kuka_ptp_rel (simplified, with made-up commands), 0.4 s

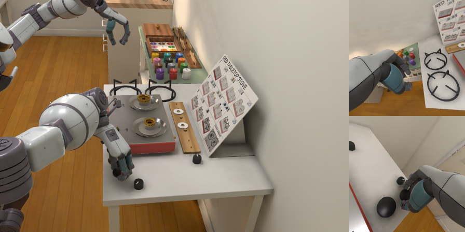R joints 155 59 -116 133 -110 104 -50, 611 -298 45, 2 -2 -100, 50 -87 2, 38, tips 22 27 153, 34 86 155, 9 85 155. L joints 143 77 -75 120 75 -97 58, 643 414 243, 1 1 -100, -94 -33 -1, 24, tips 21 -36 153, 34 -80 154, 9 -80 155. Torso joints 268. Base. Camera 576 -1195 843, 19 82 -53, 98 -18 8

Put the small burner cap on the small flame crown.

R: PTP_REL {A1 1.39, A2 -9.93, A3 3.83, A4 -7.18, A5 6.59, A6 0.56, A7 0.12}
R: GRIP(23.0)
R: SET_thumb({thumb_x 0.1, thumb_y 2.1, thumb_z -0.8})
R: SET_middle({middle_x -0.8, middle_y -1.2, middle_z -1.0})
L: PTP_REL {A1 0.10, A2 -0.11, A3 0.05, A4 0.11, A5 0.02, A6 -0.19, A7 0.14}
